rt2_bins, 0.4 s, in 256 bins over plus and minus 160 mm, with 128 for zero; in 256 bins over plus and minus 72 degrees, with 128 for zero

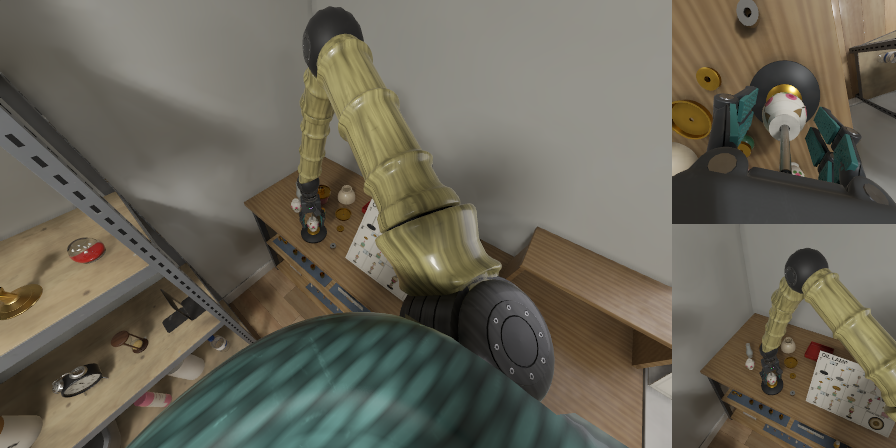R 712 -390 90, 1 0 -100, 49 87 0, 74. Base. Head -39 50. Camera 111 -49 877, 50 -40 -76, -62 -78 0

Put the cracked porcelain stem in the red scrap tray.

0 128 128 127 128 128 128 145 128 128 128 128 128
